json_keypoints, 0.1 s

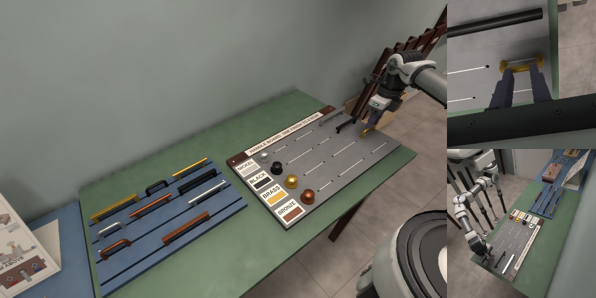R 569 -549 74, 0 0 -100, 5 -100 0, 24. Base. Camera 310 203 613, 63 -32 -71, -53 -85 -8
{"arm": {"points": [569.1, -549.0, 194.1, 568.3, -526.9, 74.0, 570.5, -571.3, 74.1]}, "base": [0.0, 0.0, 0.000]}

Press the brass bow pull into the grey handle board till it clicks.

{"arm": {"points": [568.9, -548.9, 186.1, 568.9, -538.9, 66.1, 569.9, -559.3, 66.1]}, "base": [0.0, -0.1, 0.000]}
